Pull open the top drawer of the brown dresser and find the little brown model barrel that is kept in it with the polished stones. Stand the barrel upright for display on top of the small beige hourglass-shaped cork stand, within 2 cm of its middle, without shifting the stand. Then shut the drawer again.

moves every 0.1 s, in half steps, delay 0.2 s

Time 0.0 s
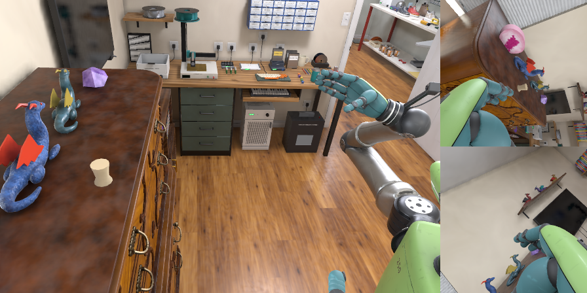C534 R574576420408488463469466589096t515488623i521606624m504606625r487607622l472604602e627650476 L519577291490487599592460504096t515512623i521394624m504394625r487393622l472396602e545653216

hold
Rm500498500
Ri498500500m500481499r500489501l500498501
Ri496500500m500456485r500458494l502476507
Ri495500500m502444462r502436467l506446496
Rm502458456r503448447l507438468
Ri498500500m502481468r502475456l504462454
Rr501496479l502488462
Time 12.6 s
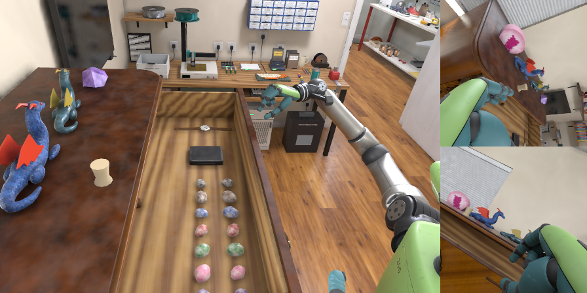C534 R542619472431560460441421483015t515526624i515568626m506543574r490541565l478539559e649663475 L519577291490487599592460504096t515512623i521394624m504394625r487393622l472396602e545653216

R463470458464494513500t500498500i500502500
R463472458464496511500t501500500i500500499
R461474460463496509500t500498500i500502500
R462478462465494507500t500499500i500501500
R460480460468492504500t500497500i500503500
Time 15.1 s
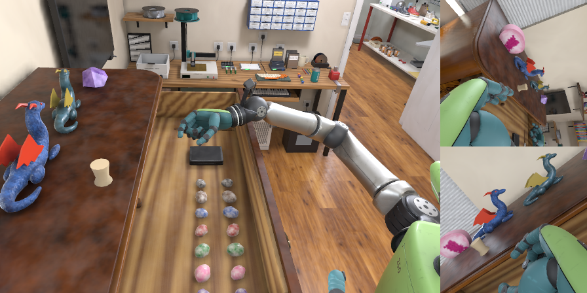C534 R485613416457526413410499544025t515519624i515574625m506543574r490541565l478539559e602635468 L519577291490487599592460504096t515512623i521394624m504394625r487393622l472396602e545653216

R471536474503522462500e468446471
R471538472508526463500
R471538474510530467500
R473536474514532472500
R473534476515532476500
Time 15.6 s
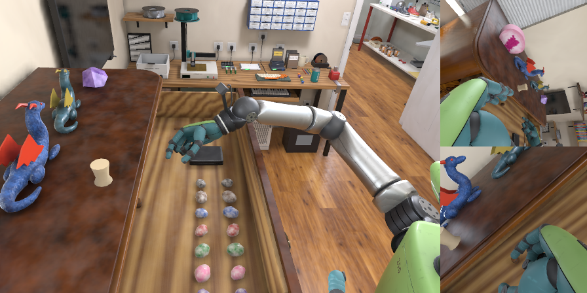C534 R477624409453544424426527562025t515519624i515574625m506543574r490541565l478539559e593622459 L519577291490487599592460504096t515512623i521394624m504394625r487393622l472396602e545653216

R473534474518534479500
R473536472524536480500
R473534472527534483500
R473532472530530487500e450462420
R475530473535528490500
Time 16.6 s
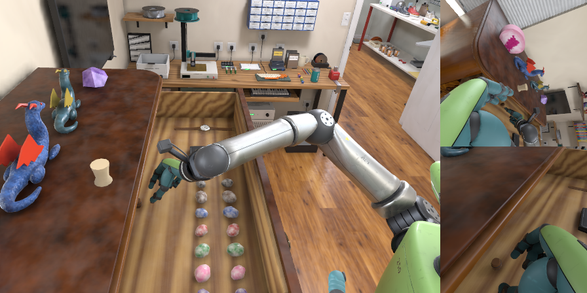C534 R463643397444582488479500598025t515519624i515575625m506543574r490541565l478539559e568606421 L519577291490487599592460504096t515512623i521394624m504394625r487393622l472396602e545653216

R500502500502502500500
hold
hold
Re504488491
Re510474481
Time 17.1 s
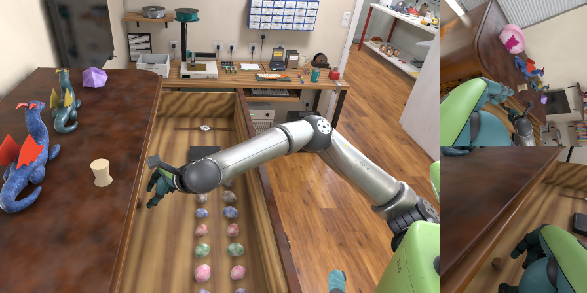C534 R462644396444583495483495598025t515519624i515575625m506543574r490541565l478539559e566606418 L519577291490487599592460504096t515512623i521394624m504394625r487393622l472396602e545653216

Re514466474
R500500502e514466472
Re512472474
hold
hold
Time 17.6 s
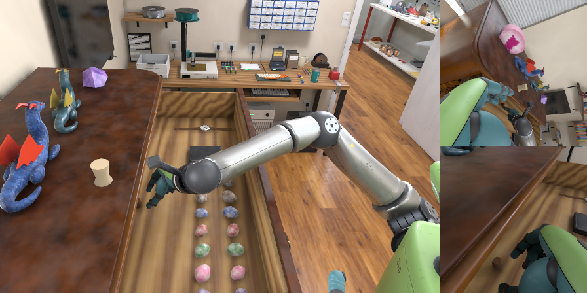C534 R462644396444583495482495598025t515519624i515575625m506543574r490541565l478539559e569600413 L519577291490487599592460504096t515512623i521394624m504394625r487393622l472396602e545653216

hold
R491508506499500504500
R481516515498500509500e489524523
R472526521497498513500e484540537
R467530525496498517500e484542537
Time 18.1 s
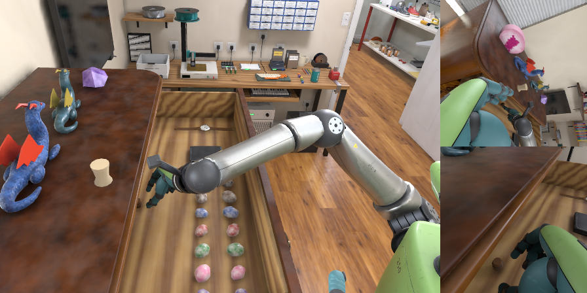C534 R460645397443582494483495598025t515519624i515575625m506543574r490541565l478539559e569600413 L519577290490487599592460504096t515512623i521394624m504394625r487393622l472396602e545653216

R472530519497500515500e484542529
R480530511500500508500e485540522
R487526507e487532515
R493520504e492522508
R496510501
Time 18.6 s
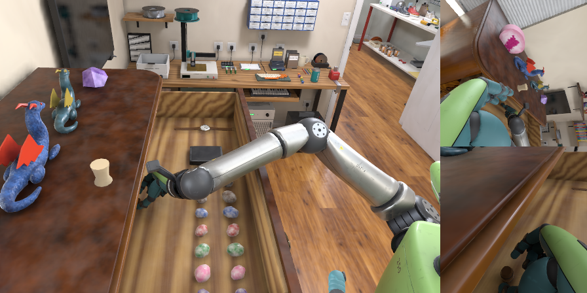C534 R454652402435575492482495598025t515519624i515575625m506543574r490541565l478539559e565610420 L519577291490487599592460504096t515512623i521394624m504394625r487393622l472396602e545653216

hold
hold
Rt501503500i500497500
Rt501505500i500495500
Rt500505500
Rt500504500i500495500
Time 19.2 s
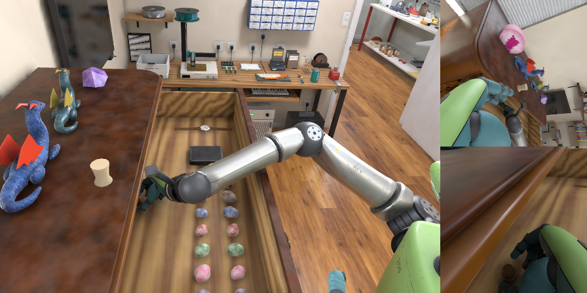C534 R452655402434575492482495598023t515521624i515573625m506543574r490541565l478539559e564613421 L519577291490487599592460504096t515512623i521394624m504394625r487393622l472396602e545653216

Rt500503500i500495500
Rt500503500i500495500
Rt500503500i500495500
R500502500t500504500i500495500
Rt500504500i500495500
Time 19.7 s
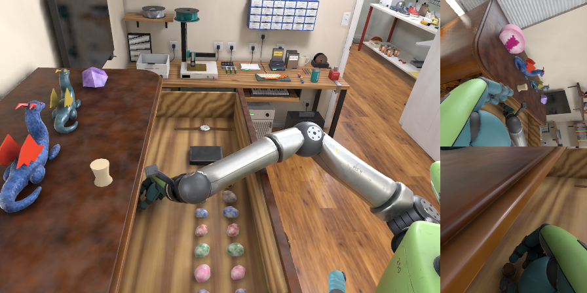C534 R452655402434575492482495598013t515526624i516566625m506543574r490541565l478539559e564612421 L519577291490487599592460504096t515512623i521394624m504394625r487393622l472396602e545653216

Rt499504500i500495500
Rt500501500i500497499
R500500500t500507498i501492497m500500498r500500499l501500499
Rt501512496i502487495m500500497r500500497l501500497
Rt501514496i502487496m500500497
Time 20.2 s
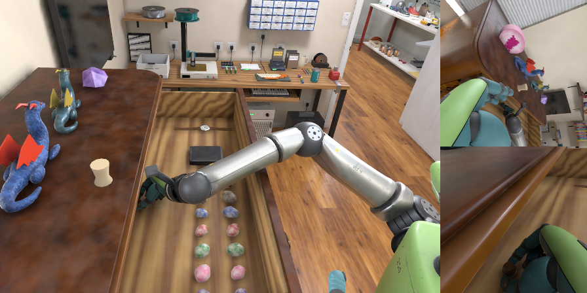C534 R453655402434575492482495598009t515529625i515562626m506543574r490541565l478539559e564613421 L519577291490487599592460504096t515512623i521394624m504394625r487393622l472396602e545653216

R500498500t501515496i502487496m500500497r500500497
R506482501m500500497r500500497l501500498
R515464503m500500497l501500498
R530448503m500500497r500500497l500500498
R540438503m500500497l500500498
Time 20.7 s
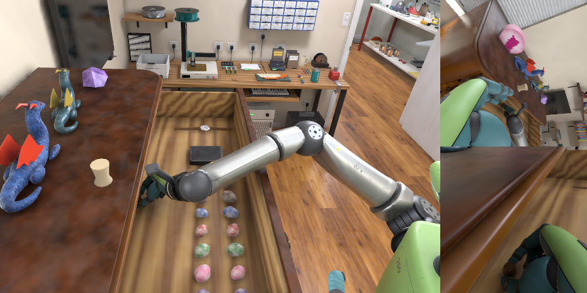C534 R454651403434575492482495598007t515530624i516560625m507544569r490540561l479539555e565611422 L519577291490487599592460504096t515512623i521394624m504394625r487393622l472396602e545653216

R536446504m500500497r500501497l500500498
R525464502e523476509
R511482502m500500497r500501498l500501498
hold
R500500500
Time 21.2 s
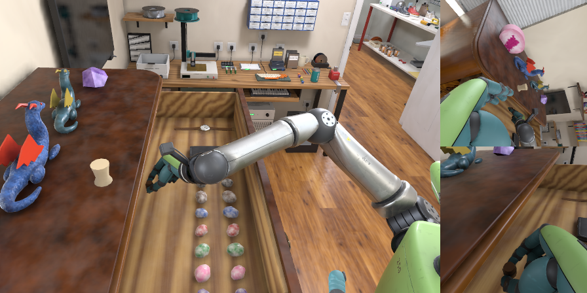C534 R462640403434575492482495598007t515530624i516560625m507544565r490541558l479540553e571604425 L519577291490487599592460504096t515512623i521394624m504394625r487393622l472396602e545653216

Rt502514496m500501499r500501499l500501499
R502498500
R514490497498498499500
R528482495495496495500
R534472494494494493500
R533466490496492493500
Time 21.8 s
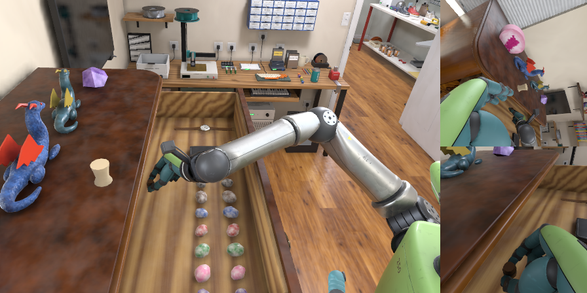C534 R464638403435575491481496598008t515530624i516560625m507545563r490542556l478541551e574603427 L519577291490487599592460504096t515512623i521394624m504394625r487393622l472396602e545653216

R528462489499492494500
R524456490499490494500e521478503
R518452489501488494500
R511452487501488494500
R503452487499488496500
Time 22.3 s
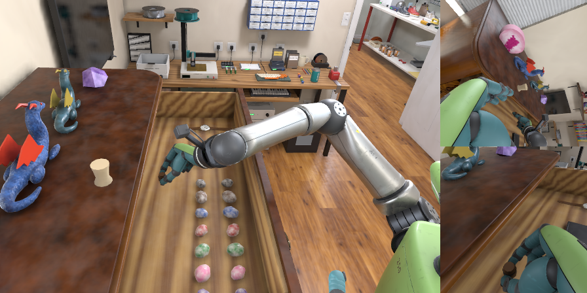C534 R472628400441579484473500596008t515530624i516560625m507545563r490542556l478541551e579598429 L519577291490487599592460504096t515512623i521394624m504394625r487393622l472396602e545653216

R497450486500490498500
R490452486500490500500
R486454485500490500500
R480456484500492502500e491492473
R476458485499492504500e489492470
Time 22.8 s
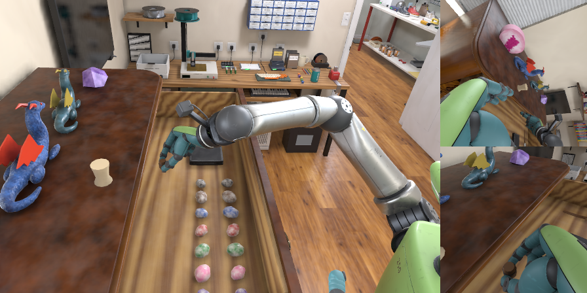C534 R472616396445580478464501593008t515530624i516560625m507545563r490542556l478541551e579596427 L519577291490487599592460504096t515512623i521394624m504394625r487393622l472396602e545653216

R471460484499492504500
R467462483499492506500
R463468484498492509500
R463470484498492509500
R461472483500492508500
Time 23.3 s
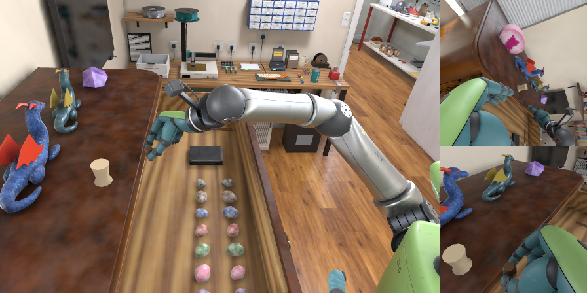C534 R465604392444579474457500590008t515530624i516560625m507545563r490542556l478541551e575595419 L519577291490487599592460504096t515512623i521394624m504394625r487393622l472396602e545653216

R458476481500492510500
R455482482503492512500
R453486485503492512500
R455496482503492512500
R455504482503490512500
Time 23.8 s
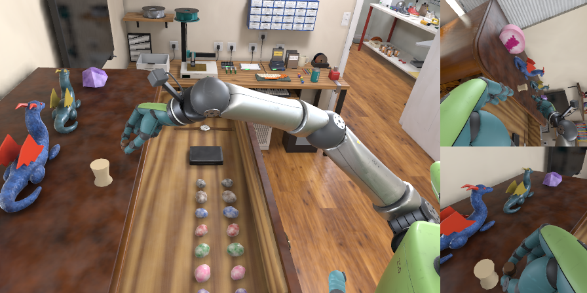C534 R452597387440574469449495586008t515530624i516560625m507545563r490542556l478541551e567599406 L519577291490487599592460504096t515512623i521394624m504394625r487393622l472396602e545653216

R459508485502492510500
R466512488502494508500
R482508492
R494502499
hold
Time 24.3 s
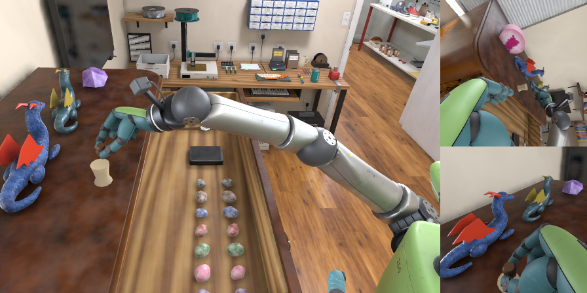C534 R442598383437569466444489582008t515530624i516560625m507545563r490542556l478541551e562604399 L519577291490487599592460504096t515512623i521394624m504394625r487393622l472396602e545653216

hold
R500508498
R500516498
R500520498
R500518500
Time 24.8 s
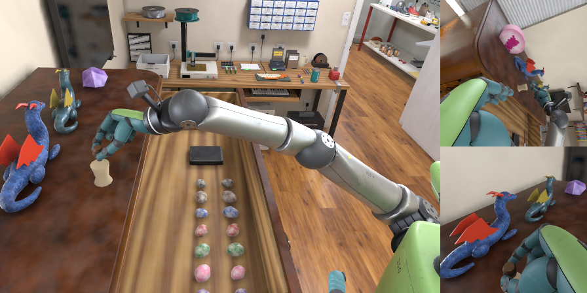C534 R441599382436569466444489582008t515530624i516560625m507545563r490542556l478541551e562605400 L519577291490487599592460504096t515512623i521394624m504394625r487393622l472396602e545653216

R500514500
R500510500t501511497i502490497r500501500
R500506500t500504499i500497499
Rt500499500i500501500r500499500
Rr500499500
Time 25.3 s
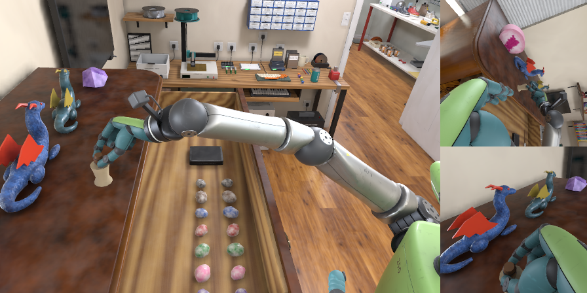C534 R441603382436569466444489582008t515530624i516561625m507545563r490543556l478541551e562606403 L519577291490487599592460504096t515512623i521394624m504394625r487393622l472396602e545653216

Rt500498500i500501500
Rt500497500i500502500
Rt500494500i500507500m500500502r500500501l500499501
Rt500492500i500508500m500500504r500498503l501498503
Rt499493500m500499504r500499506l501498505
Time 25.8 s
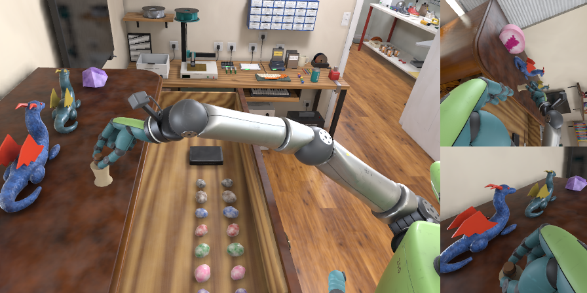C534 R441603382436569466444489582012t516527624i515564625m507545563r490542556l478541551e562606403 L519577291490487599592460504096t515512623i521394624m504394625r487393622l472396602e545653216

Rt499495500m499500506
Rt499500500m499500506r500500503
R500498500t500503500m500500506r500500502l500500502
R500494500m500499504r500500502
R500488500m500500502l500500502
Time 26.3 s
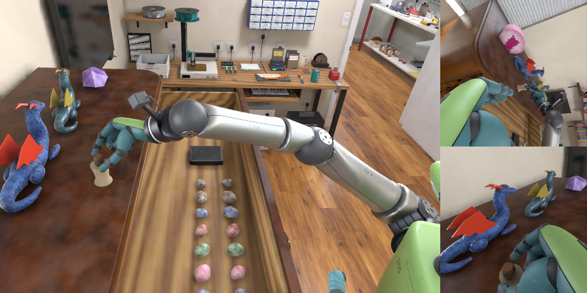C534 R441603382436569466444489582024t515519624i515571626m506544570r491541562l479539556e562606403 L519577291490487599592460504096t515512623i521394624m504394625r487393622l472396602e545653216

R502482500m500500501r499500502l500500502
R506474501r499500502
R511466503
R524464506r500500501
R536468504
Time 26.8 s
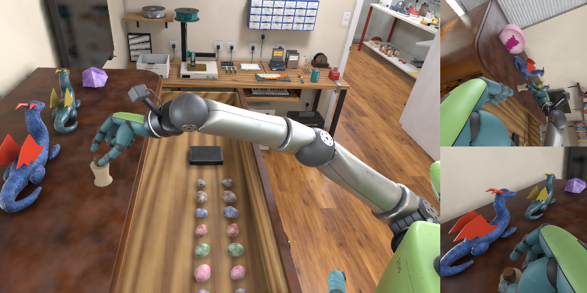C534 R442599382436569466444489582020t515522624i515571626m506544574r490540565l478539559e562604400 L519577291490487599592460504096t515512623i521394624m504394625r487393622l472396602e545653216

R540470505
R538472503
R523484503
R508494500
hold
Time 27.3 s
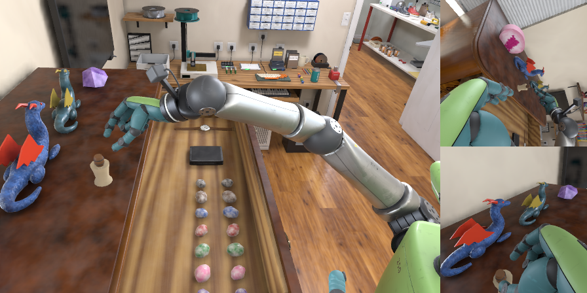C534 R451591383436569466444489582020t515522624i515571626m506544574r490540566l478539559e567599407 L519577291490487599592460504096t515512623i521394624m504394625r487393622l472396602e545653216

hold
R512502505502496500500
R524506513505492497500t500506499i500493499
R546510522509486496500t500502500i500497500
R566516525513480495500t500505499i500494499
